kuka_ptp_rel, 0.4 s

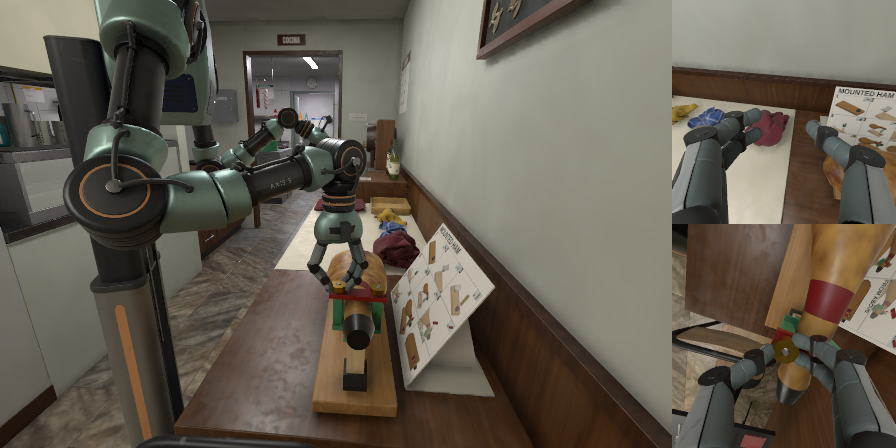R joints -15 35 123 35 -102 18, 336 -338 268, 0 0 -100, 100 1 0, 18, tips 0 -18 145, 12 16 146, -12 18 146. L joints -3 12 132 17 -69 83, 547 220 458, 84 -19 -51, -26 -96 -6, 48, tips 0 33 145, 12 -32 147, -12 -32 147. Torso joints 933. Base. Camera 165 -854 556, 29 91 -30, 95 -30 1

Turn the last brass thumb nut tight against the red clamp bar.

R: PTP_REL {A1 0.12, A2 -0.19, A3 -0.04, A4 0.10, A5 -0.21, A6 47.62}
R: GRIP(2.5)
R: SET_thumb({thumb_x 0.0, thumb_y 1.1, thumb_z 0.0})
R: SET_index({index_x 0.0, index_y -1.1, index_z 0.0})
R: SET_middle({middle_x 0.0, middle_y -1.0, middle_z 0.0})
L: PTP_REL {A1 -0.04, A2 -0.05, A3 0.07, A4 -0.04, A5 -0.02, A6 -0.02}
L: GRIP(48.6)
